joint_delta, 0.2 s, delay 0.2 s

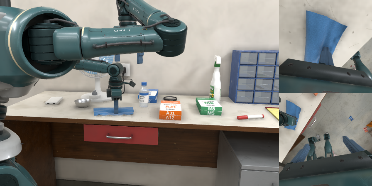R joints 92 43 -63 114 -76 115 -105, 380 -172 395, 0 0 -100, 0 -100 0, 110. L joints 73 15 -89 76 72 -85 25, 506 47 120, 4 5 -100, -61 -79 -6, 0. Torso joints 374. Base. Camera -247 -827 469, 71 67 -22, 69 -72 1

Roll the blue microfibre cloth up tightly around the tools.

R500500500499500500500500 L500500500500500500500523 B500500500
